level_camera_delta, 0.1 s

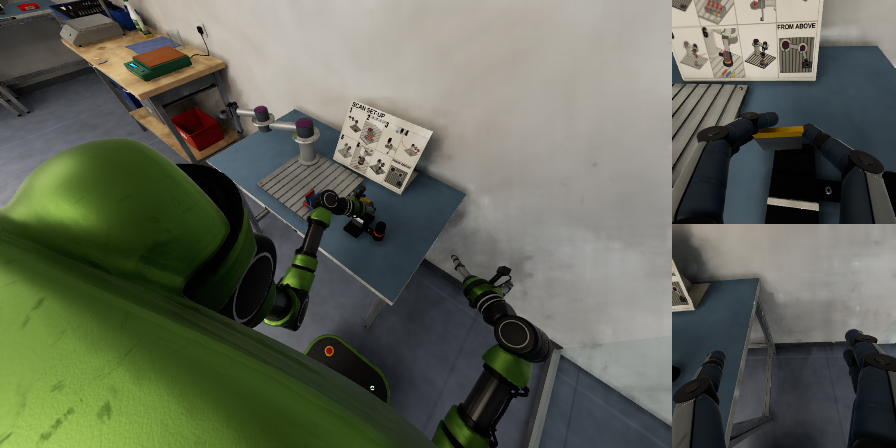R 422 626 248, 49 57 66, 81 0 -59, 126, tips 0 -75 146, 12 74 147, -12 74 147. L 120 712 596, 45 53 71, 79 14 -60, 37, tips 0 27 144, 12 -14 143, -12 -39 147. Base. Camera 1628, 0 83 56, 100 0 0

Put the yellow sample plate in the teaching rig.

R500500500t500500500i500500500m500500500 L461496508499465501486t500488497i500498500m500525495 B500500500
